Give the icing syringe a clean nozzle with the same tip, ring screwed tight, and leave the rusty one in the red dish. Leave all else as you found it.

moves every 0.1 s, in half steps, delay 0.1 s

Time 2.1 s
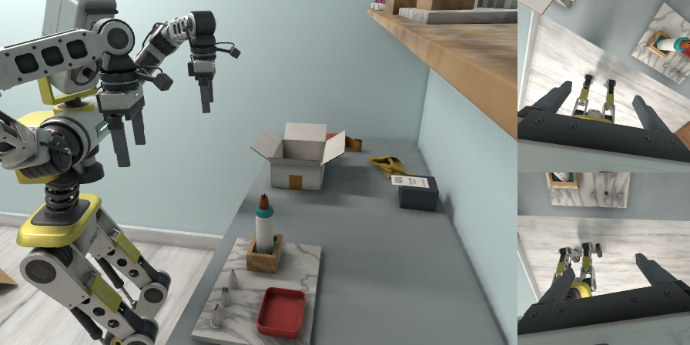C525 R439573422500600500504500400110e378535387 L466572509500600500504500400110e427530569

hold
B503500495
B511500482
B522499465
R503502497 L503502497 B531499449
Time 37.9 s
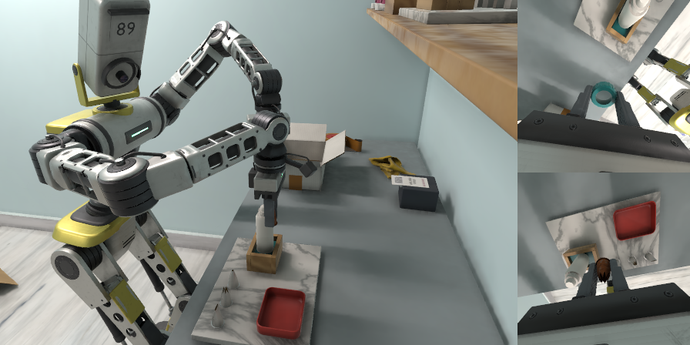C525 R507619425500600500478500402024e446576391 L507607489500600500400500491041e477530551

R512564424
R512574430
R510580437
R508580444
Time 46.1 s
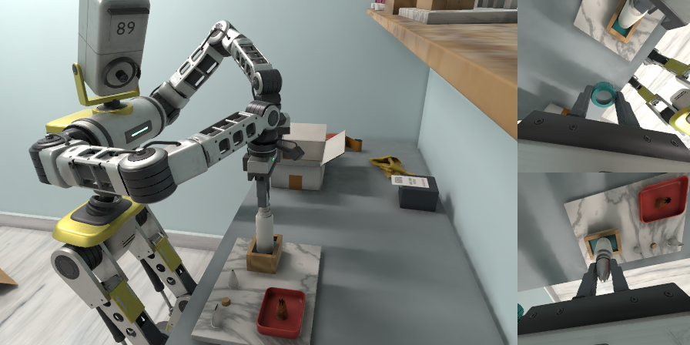C525 R503618449500600500477500403024e452575399 L507607489500600500400500491041e477530551

R500512500
hold
R500502500
hold
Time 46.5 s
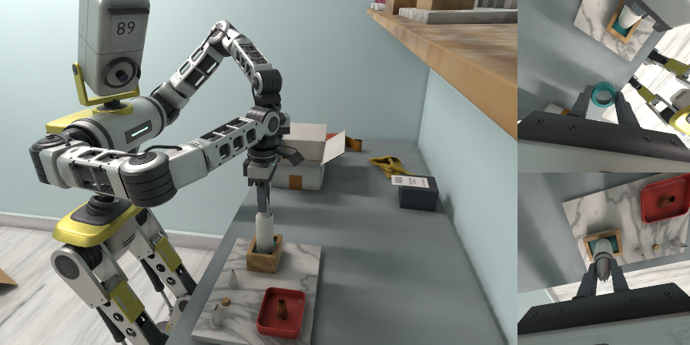C525 R503621449500600500477500403024e452576399 L507607489500600500400500491041e477530551

hold
R500500500500500500518
hold
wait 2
R500480500
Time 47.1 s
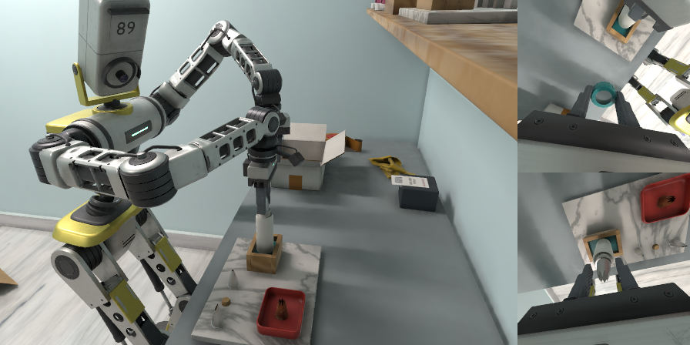C525 R503621449500600500477500403042e452576399 L507607489500600500400500491041e477530551

R500444500
R488426484 L498500486
R467436457e465450464 L495498459500502500500
R448460434e446462441 L492496429
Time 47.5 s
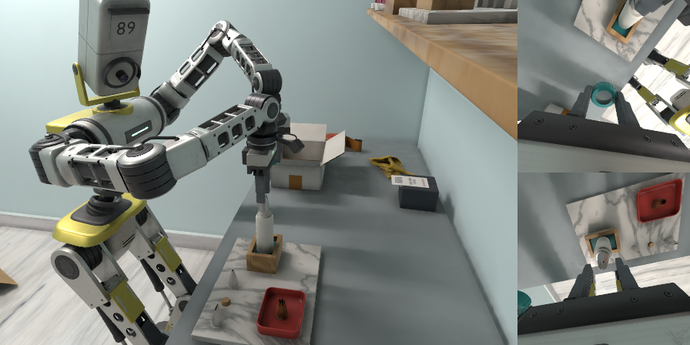C525 R502611448500600500477500403042e451572399 L507607488500600500400500491041e477530550

R436482420e436490429 L492496413500504500500
R431498417e424504425 L490496409
R431502414e417508429 L491496406500504500500
R429500413e417514438 L489494407
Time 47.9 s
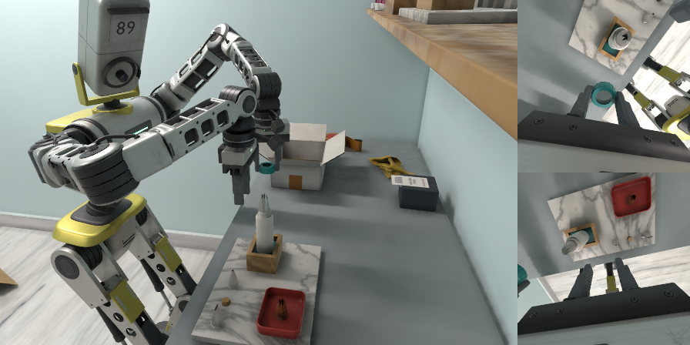C525 R489606432500600500477500403042e437567384 L506606471500600500400500493041e478532535

R429500413e412516445 L489496410499504499500
R433502420 L492506429
R440500428 L497520455
R459500448 L498520477
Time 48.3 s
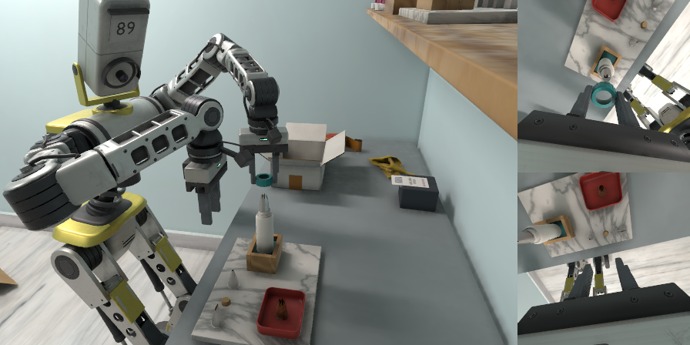C525 R474606413501600501477501403042e418571371 L503606452500600501400500496041e477538518

R481500476 L500512492
hold
hold
hold
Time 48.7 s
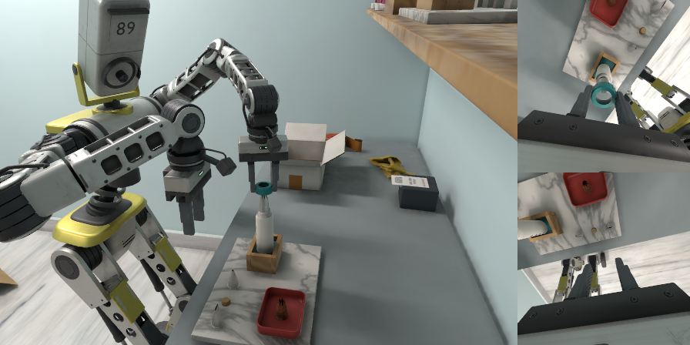C525 R469606406500600500477500403042e411572368 L503609449500600500400500496041e477540515

L499524501
L500548503
L501552501
L500544500
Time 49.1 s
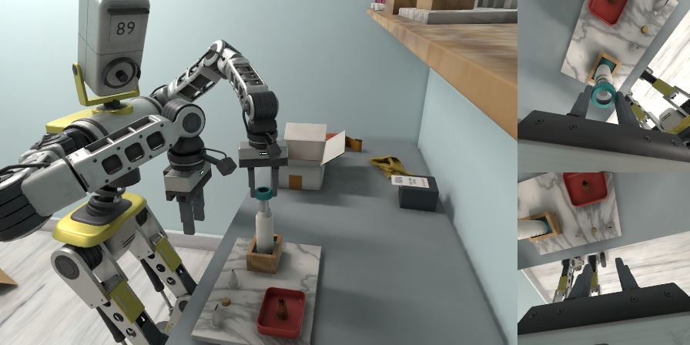C525 R469606406500600500477500403042e411572369 L503614449500600500400500496041e478541515

L497530500
L500518500
L500512500
L500510500
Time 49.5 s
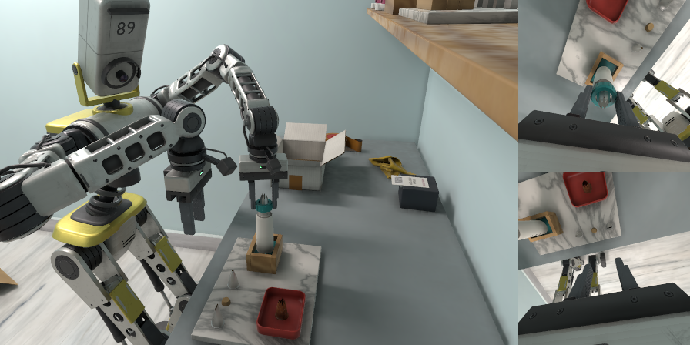C525 R469606406500600500477500403042e411572369 L503621449500600500400500496041e479544514

L500506500
hold
hold
hold
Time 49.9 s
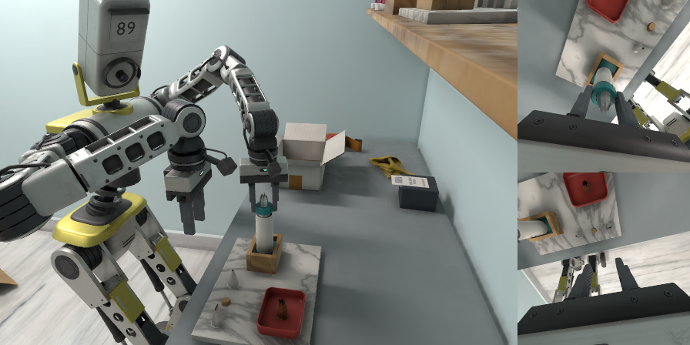C525 R469606406500600500477500403042e411572369 L503622449500600500400500496041e480544514

L500500500501548501500
L500500500501594501500
L500500500499608501500
L499500501499608501500
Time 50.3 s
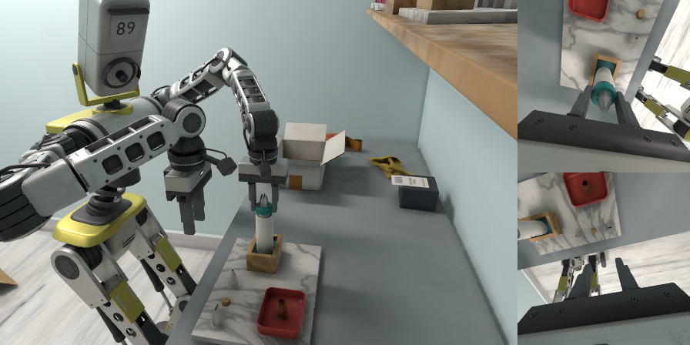C525 R469606406500600500477500403042e411572369 L503622449500600500405500530041e481546515

L499500501500610500500
L499500501500610500500
L500500500500610500500e510514505
L500502500501610501500
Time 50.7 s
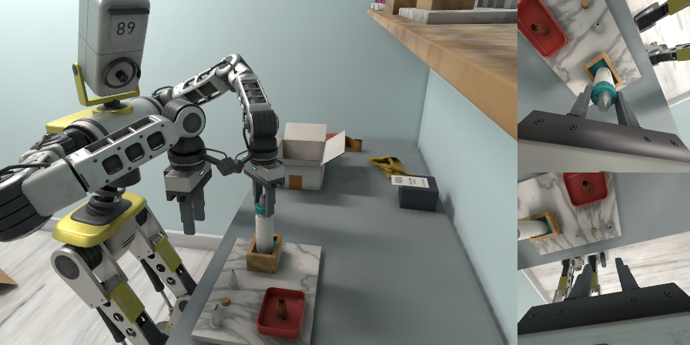C525 R469606406500600500477500403042e411572369 L503622449500600500457500590041e485551517

L500500500500610500500
L500500500500610500500
L500500500500610500500
L500500500500610500500
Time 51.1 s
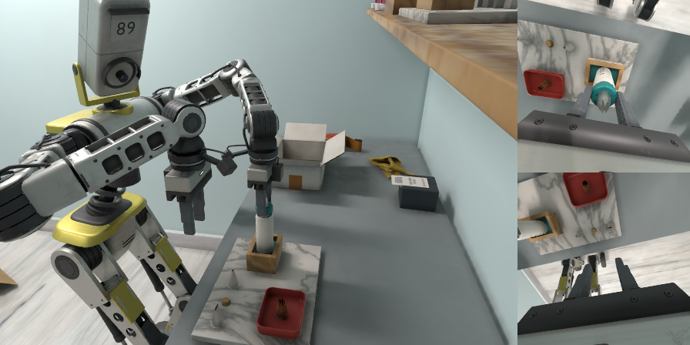C525 R469606406500600500477500403042e411572369 L503622449500600500547500588041e488556519

L499500501500610500500
L499500501500610500500
L500502500500610500500
L500502500501610501500e503510500
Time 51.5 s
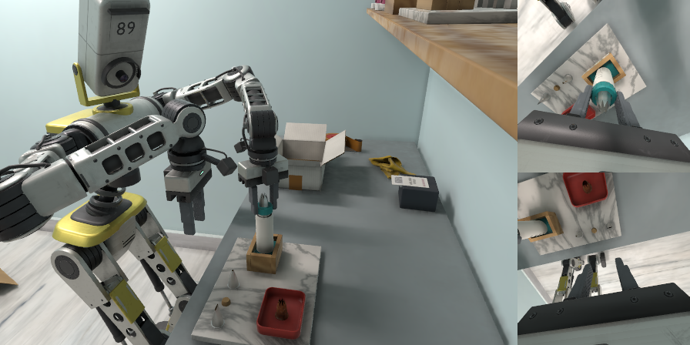C525 R469606406500600500477500403042e411572369 L503622449501600500597499525041e490559520

L500502500501610501500
L499500501500610500500
L499500501499610501500
L500502500500610503500
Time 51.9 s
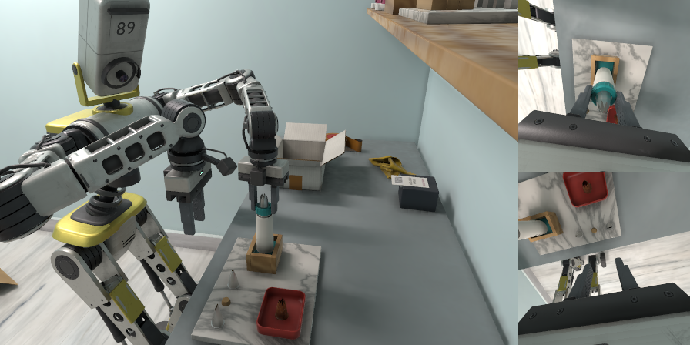C525 R469606406500600500477500403042e411572369 L503622449501600500589499455041e491561520

L500502500501610501500
L499502501500610500500
L499500501500610500500
L499500501500610500500
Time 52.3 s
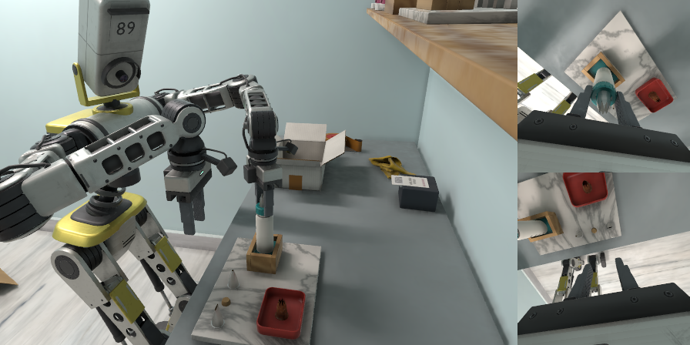C525 R469606406500600500477500403042e411572369 L503623449500600500527500404041e492565521

L500502500501610501500e500504500
L500502500501610501500
L500502500500610500500
L499500501500604500511
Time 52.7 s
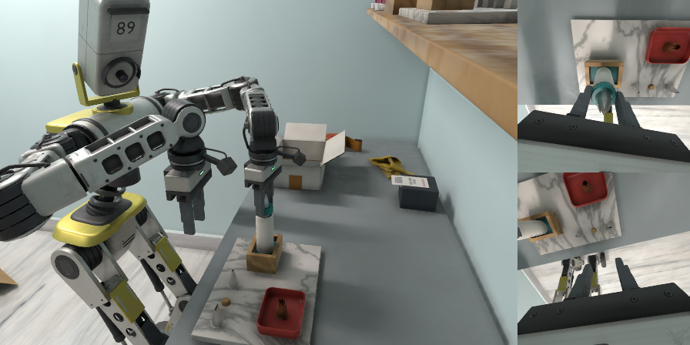C525 R469606406500600500477500403042e411572369 L503623449500600500439500421041e492567521

L499500501500566500500
hold
hold
hold
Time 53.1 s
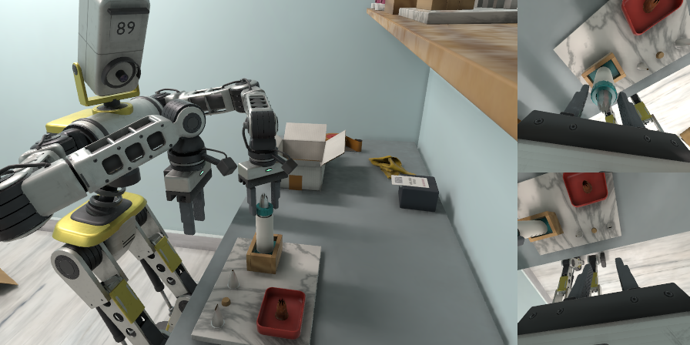C525 R469606406500600500477500403042e411572369 L503623449500600500413500450052e493568521

hold
L500500500500456500500
L500500500500412500500
L500500500500394500500
L500500500500394500500
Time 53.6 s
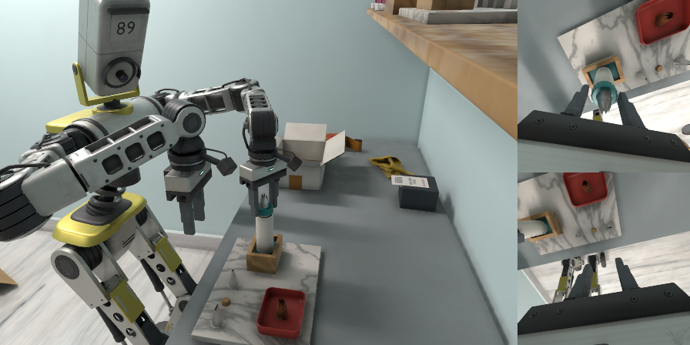C525 R469606406500600500477500403042e411572369 L503623449500600500441500419052e492567521

L500500500500394500500
L500500500500394500500e496486496
L500500500500394500500
L501500499500392500500
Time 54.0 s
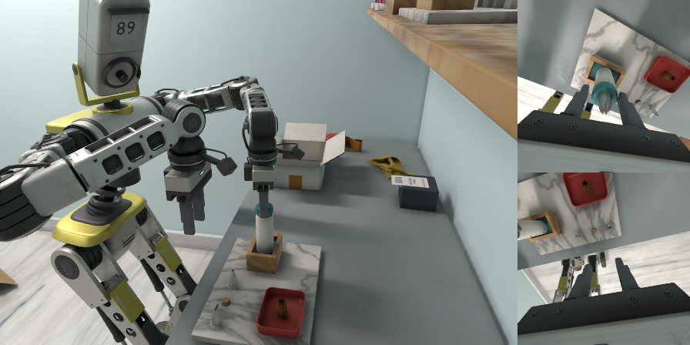C525 R469606406500600500477500403042e411572369 L503623449501600500517500402052e492564521

L500500500500392500500
L500500500500394500500
L500500500500394500500e494484497
L500498500500394500500
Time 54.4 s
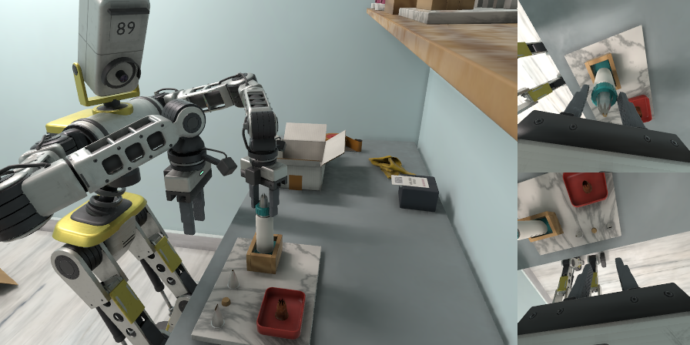C525 R469606406500600500477500403042e411572369 L503623449500600500577500436052e491563520

L500498500500394500500
L500500500500394500500
L500500500500394500500
L500500500500394500500e492482497
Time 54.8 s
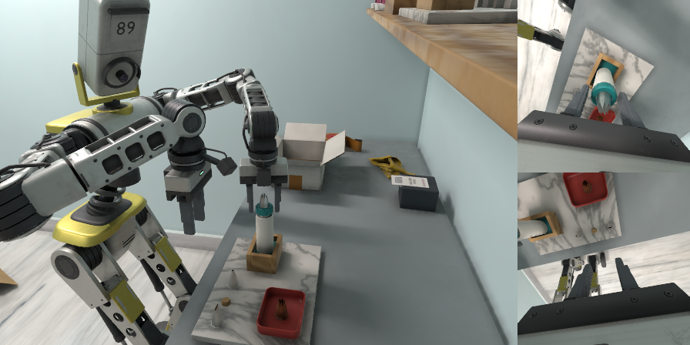C525 R469606406500600500477500403042e411572369 L503623449500600500599500511052e490560520

L500500500500394500500
L500500500500392500500
L500500500500392500500
L500500500500394500500
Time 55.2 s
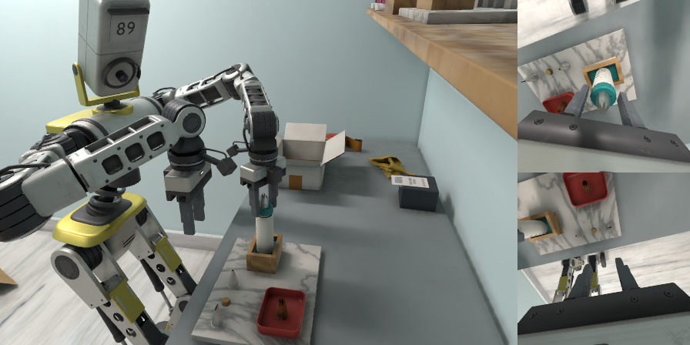C525 R469606406500600500477500403042e411572369 L503623449500600500561500579052e488556519

L500500500500394500500
L500500500500394500500
L499500499500394500500e486478491
L500500500500402500500
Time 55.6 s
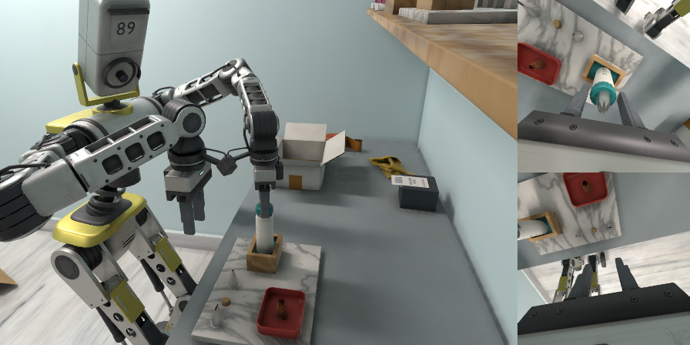C525 R469606406500600500477500403042e411572369 L503623449500600500476500597052e486551518

L500500500500438500500
hold
L500500500
L500500500500500500460
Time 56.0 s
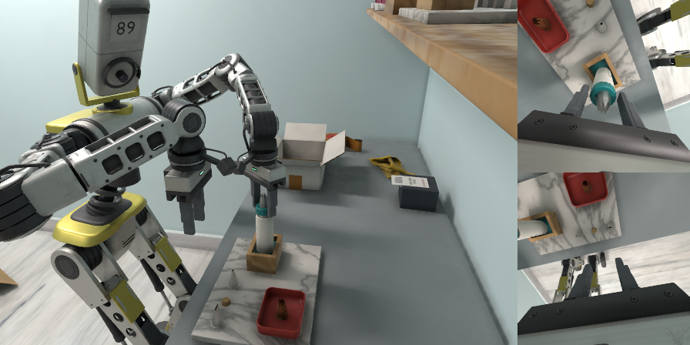C525 R469606406500600500477500403042e411572369 L503623449500600500442500581052e485550517

L500500500500500500460
L500500500501500501460
hold
L500500500500508500500
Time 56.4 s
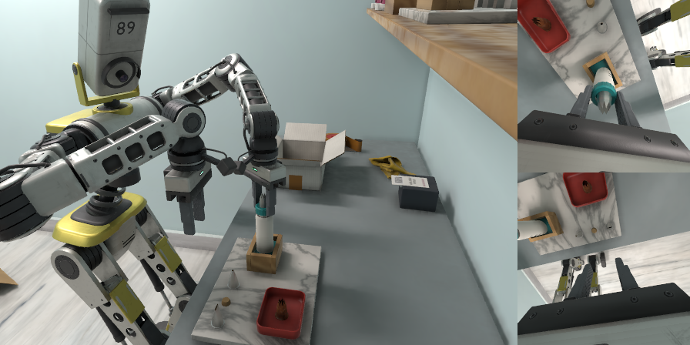C525 R469606406500600500477500403042e411572369 L503623449499600500442500581041e485550517

L499500501500548500500
L499500501500588500500
L500500500500606500500
L500500500500610500500
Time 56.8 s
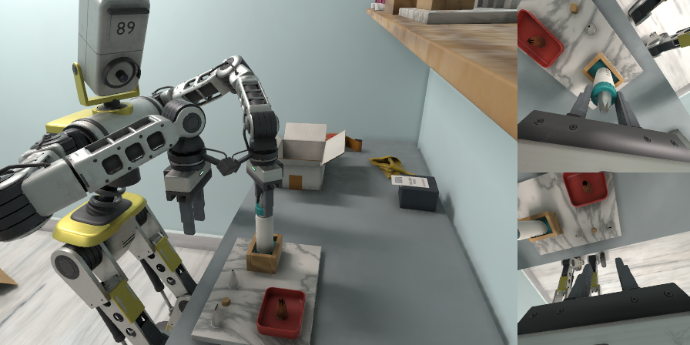C525 R469606406500600500477500403042e411572369 L503623449500600500482500598041e487553518

L500500500500612500500
L500500500500612500500
L500500500500612500500e507512505
L501500501500612500500
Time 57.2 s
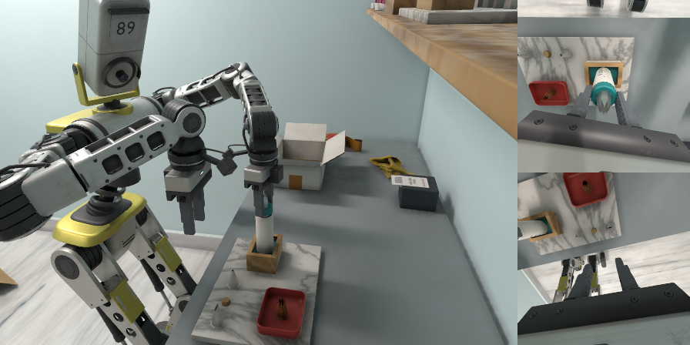C525 R469606406500600500477500403042e411572369 L503623449500600500553499585041e488556519

L500500500499612501500
L500500500500610500500
L500500500500610500500
L500500500500612500500
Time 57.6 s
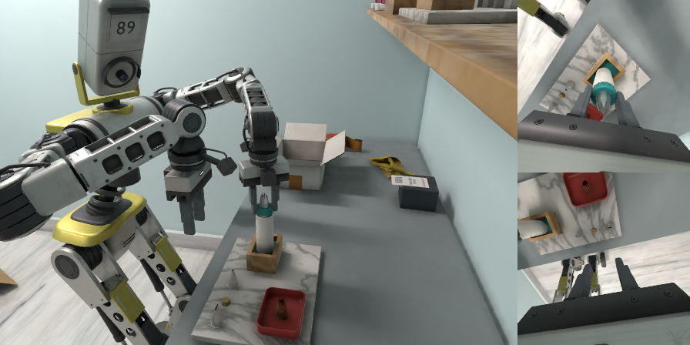C525 R469606406500600500477500403042e411572369 L503623449500600500598500518041e490559520

L499500501500612500500
L499500501500612500500
L500500500501612501500e501508501
L500500500501612501500
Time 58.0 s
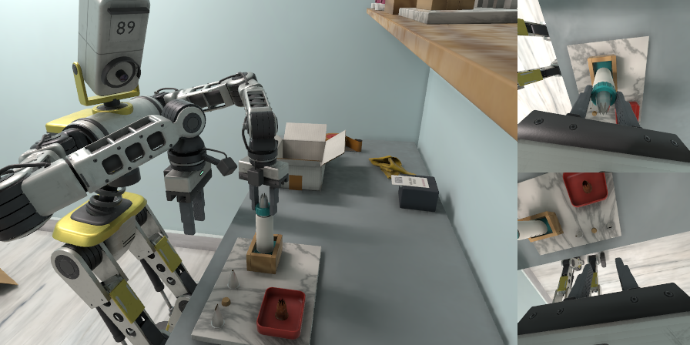C525 R469606406500600500477500403042e411572369 L503623449501600500579499439041e491563521

L499500501500610500500
L499502501500610500500
L500500500501612501500
L500500500501612501500
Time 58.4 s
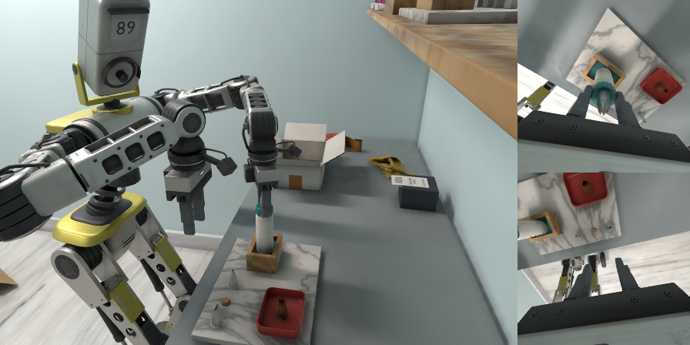C525 R469606406500600500477500403042e411572369 L503623449501600499508499400041e492565521

L499500501500612500500
L499500501500612500500
L500500500500612500500
L500502500500604500511e500502497
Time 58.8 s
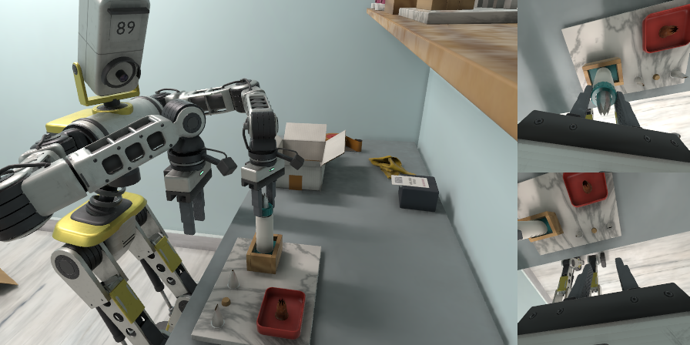C525 R469606406500600500477500403042e411572369 L503623449500600499431500428041e493568521

L500500500500564500500
L500500500500522500500
L500500500
hold
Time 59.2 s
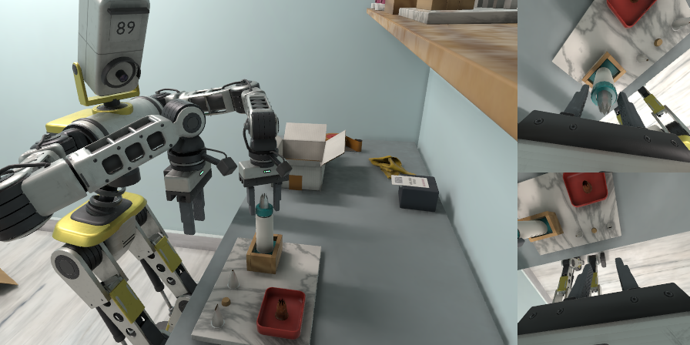C525 R469606406500600500477500403042e411572369 L503623449500600499405500470052e493568521

hold
L500500500501458499500
L500500500501416499500
L499500499500400500500
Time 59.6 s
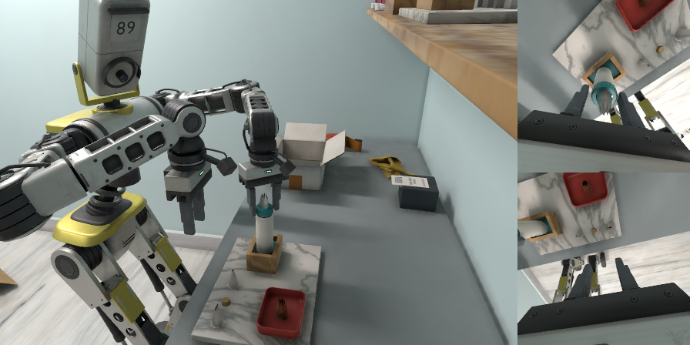C525 R469606406500600500477500403042e411572369 L503623449500600500418500442052e493568521

L499500499499398501500
L500500500500398500500
L501500501500398500500
L500500500500398500500
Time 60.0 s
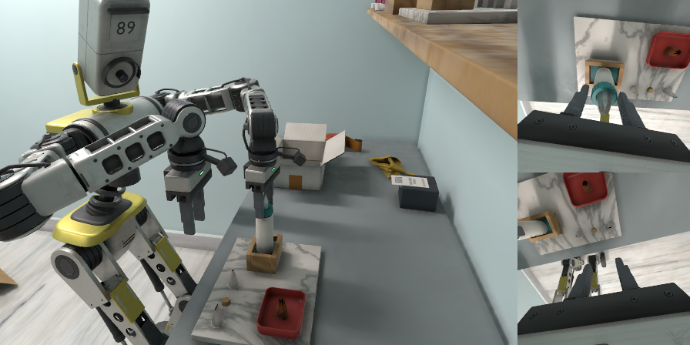C525 R469606406500600500477500403042e411572369 L503623449500600500481500402052e492566521

L500500500500398500500
L500500500500398500500e494482497
L500500500500398500500
L500498500500398500500
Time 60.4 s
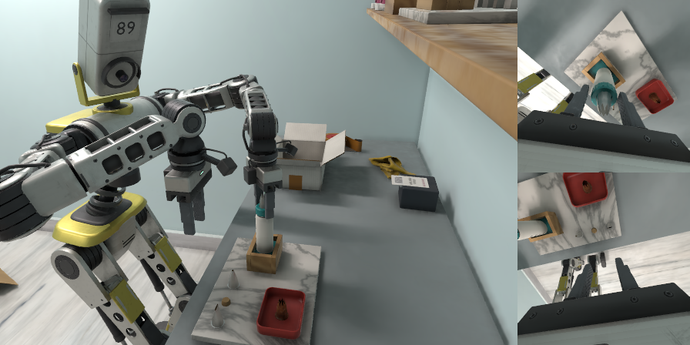C525 R469606406500600500477500403042e411572369 L503623449501600500547500412052e492564521

L500500500500398500500
L500500500500398500500
L500500500500398500500
L500500500499398501500
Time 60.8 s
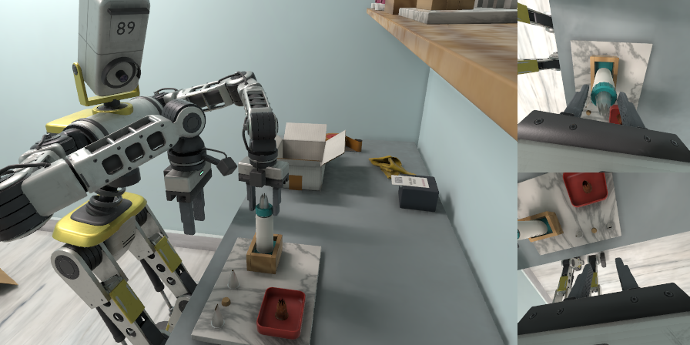C525 R469606406500600500477500403042e411572369 L503623449500600500595500469052e491562520

L500500500500398500500
L500498500500398500500
L500498500500398500500e492480497
L500500500500398500500
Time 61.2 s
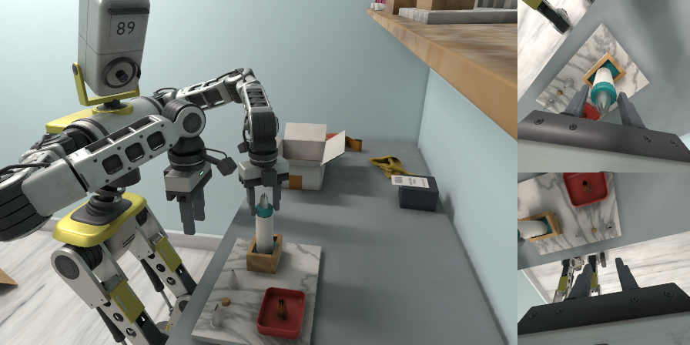C525 R469606406500600500477500403042e411572369 L503623449500600500590500544052e490560520

L500500500500398500500
L500502500500398500500
L500500500500398500500
L500500500501398501500
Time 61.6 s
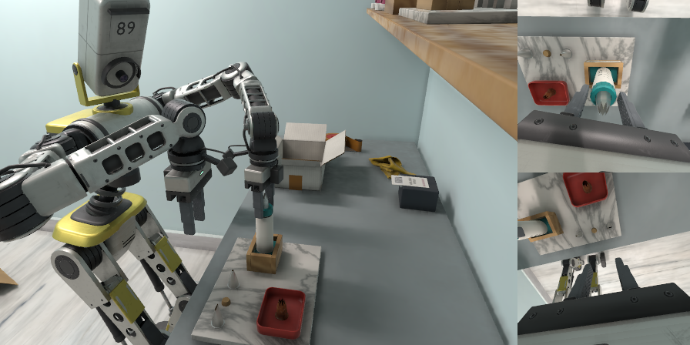C525 R469606406500600500477500403042e411572369 L503623449500600500534500594052e488556519

L500500500501406501500
L500500500500440500500
hold
hold
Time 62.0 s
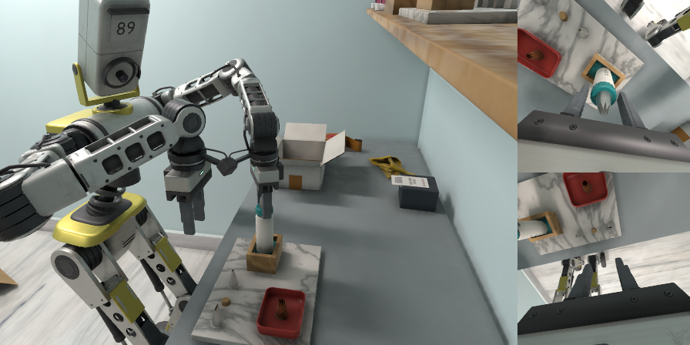C525 R469606406500600500477500403042e411572369 L503623449500600500480500598052e487553518

L500500500500500500460
L500500500500500500460
L500500500500500500460
L500500500500502500490
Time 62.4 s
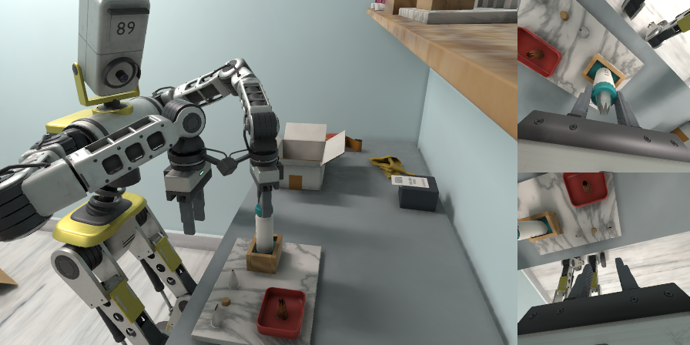C525 R469606406500600500477500403042e411572369 L503623449500600500479500598040e487553518

L500500500500508500490
L500500500500546500490e500500500
L500500500500588500500
L500500500500608500500
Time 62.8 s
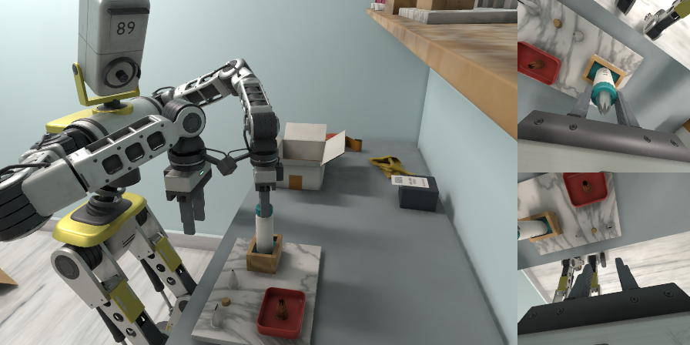C525 R469606406500600500477500403042e411572369 L503623449500600500514500599040e487554518

L500500500500612500500
L500500500500612500500
L499500501500610500500
L499500501500610500500
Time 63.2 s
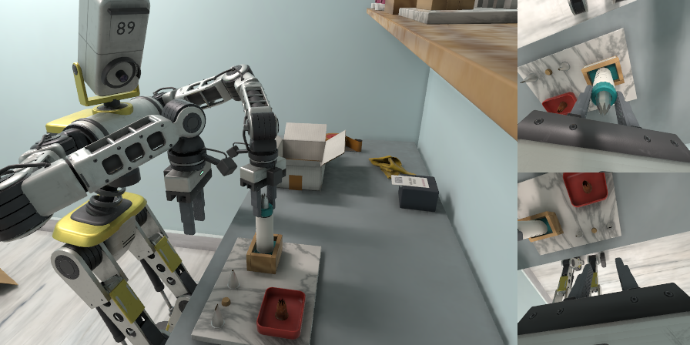C525 R469606406500600500477500403042e411572369 L503623449500600501576499565040e489557519

L500500500500612500500
L500500500500612500500
L500500500500612500500
L500500500500612500500e504510502
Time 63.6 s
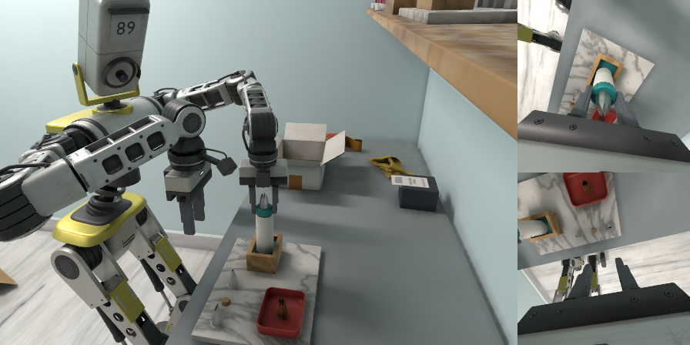C525 R469606406500600500477500403042e411572369 L503623449501600500597499476040e491562520

L500500500501610501500
L500500500501610501500
L499500501500612500500
L499500501499612501500
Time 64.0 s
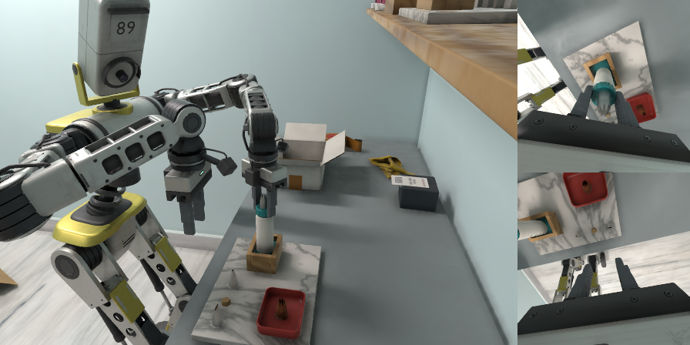C525 R469606406500600500477500403042e411572369 L503624449501600500547499412040e492565521

L499500501501612501500
L500500500501612501500
L500500500500612500500e501506499
L499500501500612500500
